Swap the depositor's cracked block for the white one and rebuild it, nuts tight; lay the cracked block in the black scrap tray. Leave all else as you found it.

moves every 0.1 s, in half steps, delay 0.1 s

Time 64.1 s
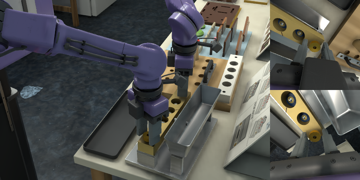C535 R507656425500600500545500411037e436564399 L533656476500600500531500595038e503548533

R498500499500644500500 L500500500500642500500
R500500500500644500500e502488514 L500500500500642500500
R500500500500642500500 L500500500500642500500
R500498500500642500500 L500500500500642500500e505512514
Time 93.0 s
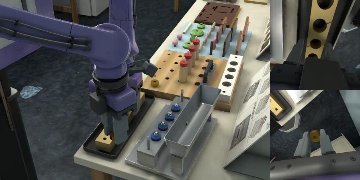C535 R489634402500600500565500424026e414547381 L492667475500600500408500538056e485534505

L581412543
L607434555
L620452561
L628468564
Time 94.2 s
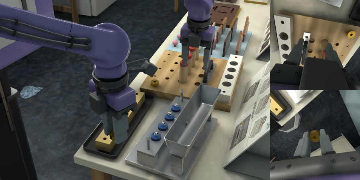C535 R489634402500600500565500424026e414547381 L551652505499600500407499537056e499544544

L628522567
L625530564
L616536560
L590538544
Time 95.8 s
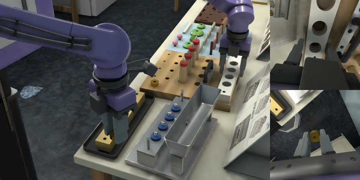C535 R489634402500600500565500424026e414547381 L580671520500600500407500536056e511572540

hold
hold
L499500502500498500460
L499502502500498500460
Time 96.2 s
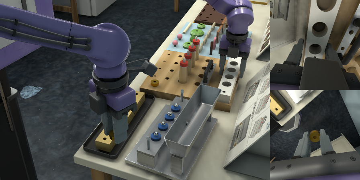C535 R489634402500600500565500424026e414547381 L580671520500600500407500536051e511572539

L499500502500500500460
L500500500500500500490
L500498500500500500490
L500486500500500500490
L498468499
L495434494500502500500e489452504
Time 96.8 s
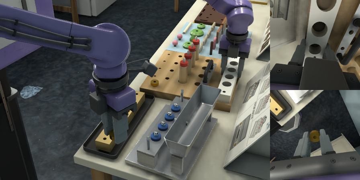C535 R489634402500600500565500424026e414547381 L580670520500600500407500536044e511571540

L488406486e481432508
L474384472500504500500e475418509
L459382458499504502500e467414510
L444394439499504502500e465416503
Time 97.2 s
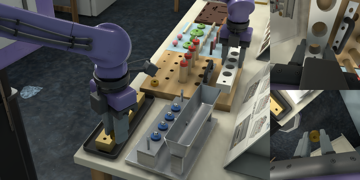C535 R489634402500600500565500424026e414547381 L578656517501600500407500538044e507558542

L431414426499504502500e464422495
L422434414
L416452406500504500500
L411468403499504502500
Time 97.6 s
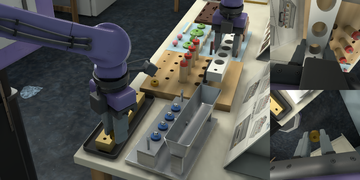C535 R489634402500600500565500424026e414547381 L567642505501600500408500539044e501546540

L408480400499506502500
L408492400499506502500
L409502399e482472451
L409510402499504502500e485478445
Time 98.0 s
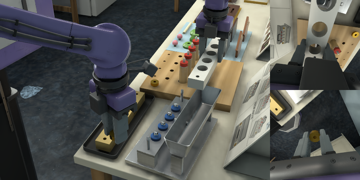C535 R489634402500600500565500424026e414547381 L552639488501600500409500542044e497540534

L409516402499504502500
L408522403499506502500
L411528403
L414532408
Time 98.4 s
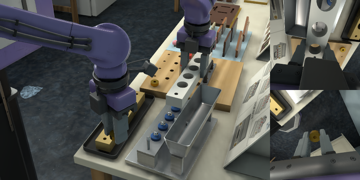C535 R489634402500600500565500424026e414547381 L537642471500600501410500544044e495538523

L423536417499504502500
L441534436
L460530456
L480522477
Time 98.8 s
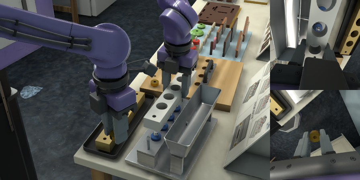C535 R489634402500600500565500424026e414547381 L525649458500600501411500546044e494540514

L492514491498500499500
L497508500
hold
hold
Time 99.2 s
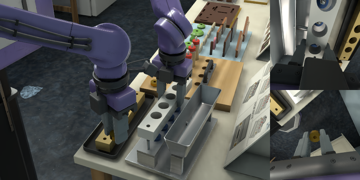C535 R489634402500600500565500424026e414547381 L523652456500600500411500546044e495541512

hold
hold
L500500500
L500502497
L500506497
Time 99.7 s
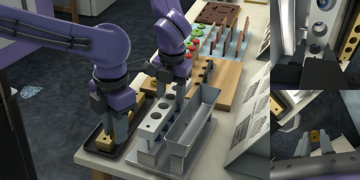C535 R489634402500600500565500424026e414547381 L523652456500600500411500546044e495541512

L498508499
L498510499
L499512502
L500512500
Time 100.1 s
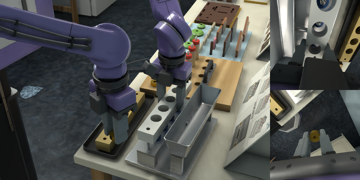C535 R489634402500600500565500424026e414547381 L523654456500600500411500546044e495542511

L499512502
L498510499
hold
L500496500
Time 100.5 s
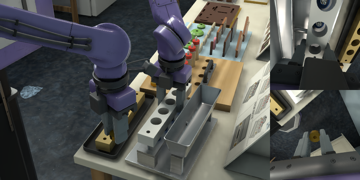C535 R489634402500600500565500424026e414547381 L523656456501600501411500546044e496543509

hold
L500494500
hold
hold
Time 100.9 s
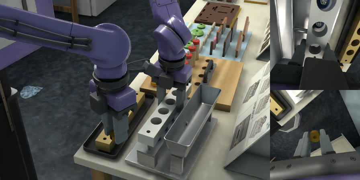C535 R489634402500600500565500424026e414547381 L523656456500600500411500546044e496543510

hold
L500492500
L500490500
L500490497
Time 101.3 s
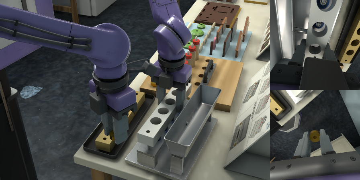C535 R489634402500600500565500424026e414547381 L523655456500600500411500546044e496543511

L501494493
hold
hold
hold
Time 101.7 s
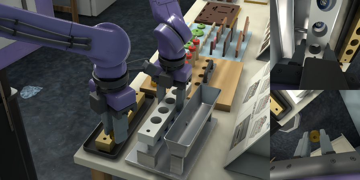C535 R489634402500600500565500424026e414547381 L523655456500600501411500546044e496543510

hold
L500496503
L498496509
L497496510
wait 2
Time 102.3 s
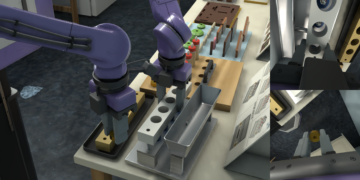C535 R489634401500600500565500424026e414547381 L523655456500600500411500546044e495542511

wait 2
L500498500
L500498497
L501500496
hold
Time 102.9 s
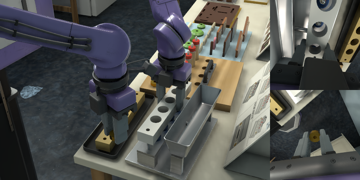C535 R489634402500600500565500424026e414547381 L523655456500600500411500546044e496542511

L500504497
L498508499
hold
hold
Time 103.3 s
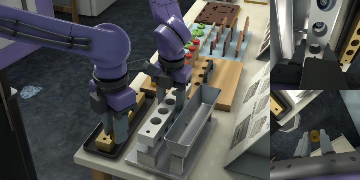C535 R489634402500600500565500424026e414547381 L523656456500600501411500546044e496543510

hold
hold
L500500500
L500504500
L500508500
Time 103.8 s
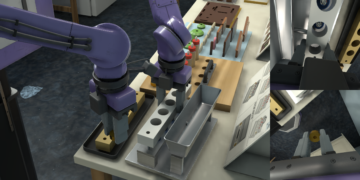C535 R489634402500600500565500424026e414547381 L523657456500600500411500546044e496543510

L499510502
L499512502
L499512502
L498512499499500502500
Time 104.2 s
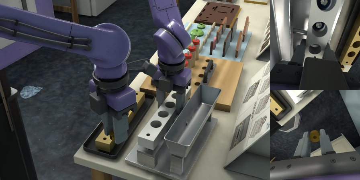C535 R489634402500600500565500424026e414547381 L523659456500600500411500546044e497545509

L498512499
L498512499
L499512502
L499512502
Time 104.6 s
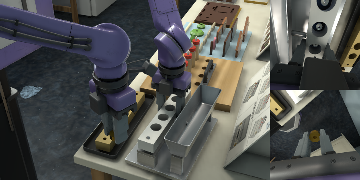C535 R489634402500600500565500424026e414547381 L523662456500600500411500546044e498546509

L500510500
L498506499
hold
hold
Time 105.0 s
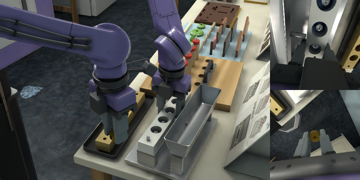C535 R489634402500600500565500424026e414547381 L523663456500600500411500546044e498547508

L500498500
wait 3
L500500500500500500512
hold
hold
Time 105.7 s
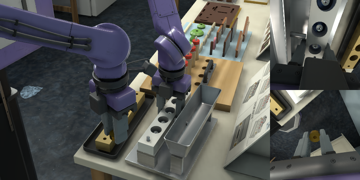C535 R489634402500600500565500424026e414547381 L523663456500600500411500546056e498547508

hold
L499498502
L499486502
L499470502
L498444506
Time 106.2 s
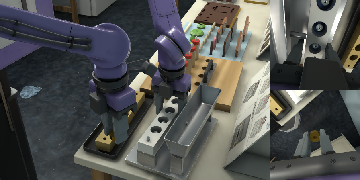C535 R489634402500600500565500424026e414547381 L523661456500600500411500546056e498546509

L496426518500498500500
L493426548500496500500
L486444580500494500481
L481474609500494500500
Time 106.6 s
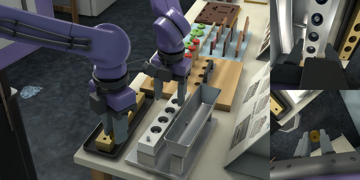C535 R489634402500600500565500424026e414547381 L522650462500600500410500544054e494538518

L480498624502492501500
L480518626502492501500e482474572
L480530626502492501500
L480540624
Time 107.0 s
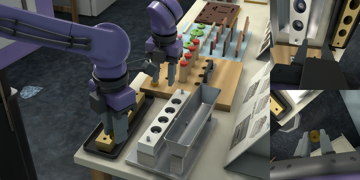C535 R489634402500600500565500424026e414547381 L519651483500600499408500540037e491533531

L479548621502494501500
L480554616503494500500
L483554606501494498500
L487548579
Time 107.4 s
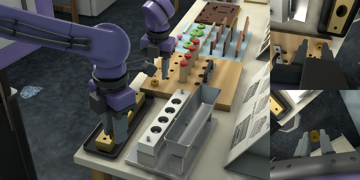C535 R489634402500600500565500424026e414547381 L515660503500600500407500537037e490533539

L492536549500498500500
L494522524
hold
hold
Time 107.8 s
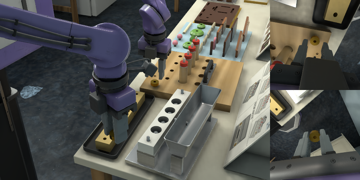C535 R489634402500600500565500424026e414547381 L514664509500600499407500536037e492534540

hold
R505504509 L500520500
R515510519 L502538501
R532524540 L502546501
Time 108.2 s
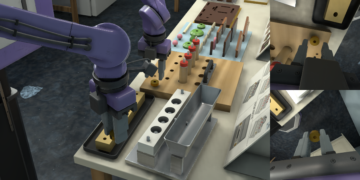C535 R490634403500600500565500424026e415548381 L514667509500600500407500536037e493536538

R549536558 L502538501
R559548574 L501522498500500500500
R563554582 L500510500500500500463
R561556581
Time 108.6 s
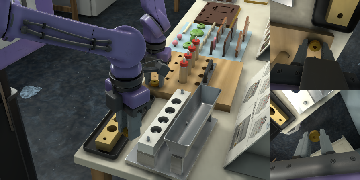C535 R499641414500600500565500424026e425554389 L514672509500600500407500536027e496539535

R555558573 L500498500
R541550552 L500486500501506498500
R525540532 L501470496500516500500
R512522514 L509446479500544500500e478478538
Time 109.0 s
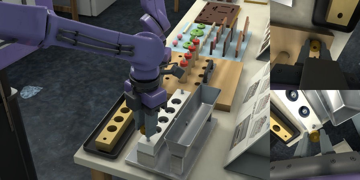C535 R507650424500600500565500424026e434562397 L514670509500600500408500539027e495538536

L519428459500574500500e478482551
L536422434500600500500e488494541
L548428416500614500500e503508525
L556440402500618500500
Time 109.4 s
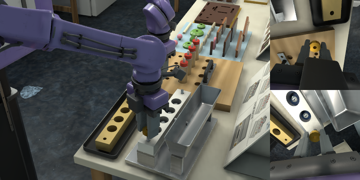C535 R507651425501600500565500424026e435563397 L519658500500600500438500579027e493536543

L559452394500618500500
L558468393500614500500
L554480398499606502500
L541494421499574502500
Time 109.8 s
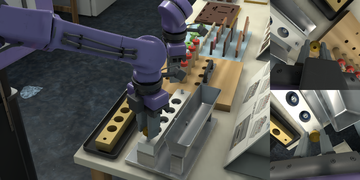C535 R507651425500600500565500424026e435563397 L529652483500600501501499600027e498542538

L529506447497540500500
L515510474
hold
hold
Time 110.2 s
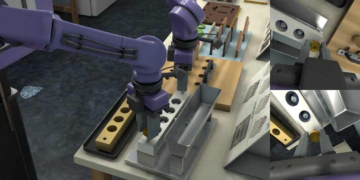C535 R507651425500600500565500424026e435563397 L533653476500600500518500598027e501546534

hold
hold
R500502500 L500502500
R500506500 L500504500501500498500
R499512502 L500508500
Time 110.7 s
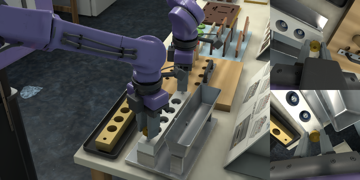C535 R507652425500600500565500424026e435563397 L533653476500600500518500598027e501546534

R499516502 L498512499
hold
R500506500
hold
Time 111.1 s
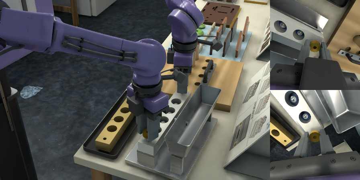C535 R507654425500600500565500424026e435564397 L533655476501600500518500598027e502546533

L499500502
hold
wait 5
R499504502 L500504500
R499508502 L500508500
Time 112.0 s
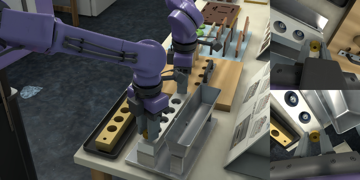C535 R507654425500600500565500424026e435564397 L533655476501600500518500598027e502546533

R500510500 L500508500
R500506500500508500500 L499506502502506501500
R500502500500542500500 L499504502502540501500e501504498
R502500501500580500500e503494510 L499504502502580501500
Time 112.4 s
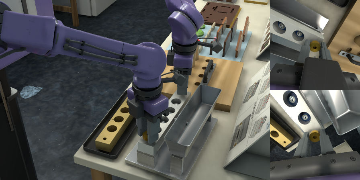C535 R507655425500600500560500420026e436565397 L533656476500600500523500597027e502547532

R502500501500610500500 L499504502502612501500
R502500501500622500500 L499504502502624501500
R502500501500624500500e503490512 L499504502502626501500
R502500501500626500500 L499504502502626501500
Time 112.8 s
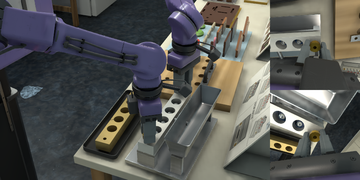C535 R507655425500600500498500400026e436564399 L533656475500600500579500562027e503549535

R502500501500626500500 L499504502502626501500
R500500500500626500500 L499504502502626501500e504510508
R500500500500624500500 L500504503502626501500
R500500500500624500500e502488514 L500504503502626501500
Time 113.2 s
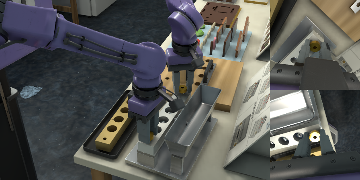C535 R507655425500600500431500427026e436562401 L533656475500600500600500493027e504551537

R500500500500624500500 L500504503502626501500
R502500501500626500500 L500504503502626501500
R502500501501626498500e502486517 L500504503502626501500
R502500501501618498500 L502504501502620501500
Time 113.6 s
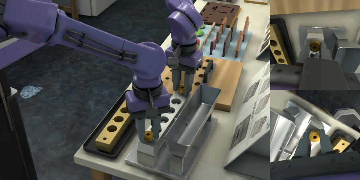C535 R507655425500600499400500492026e436560403 L533656475501600500570500428027e505553539

R502500501501584498500 L502504501502586501500
L502504501502546501500
hold
hold
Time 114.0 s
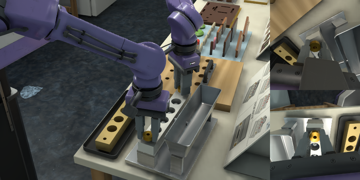C535 R507655425500600500404500529026e437559405 L533656476500600500539500408027e505554539

hold
R502500501500460500500 L502504501500460500500
R502500501500418500500 L502504501500420500500e497492490
R502500501500384500500 L502504501500386500500
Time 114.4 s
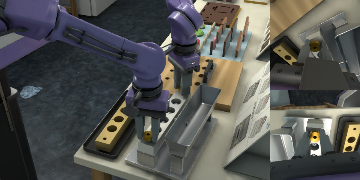C535 R507655425500600500401500512026e437560404 L533656476500600500554500416027e505554539

R500500500500376500500 L502504501500376500500
R500502500500374500500 L502502501500374500500
R500502500500374500500e499508489 L502502501500372500500
R502502501500374500500 L502502501500374500500
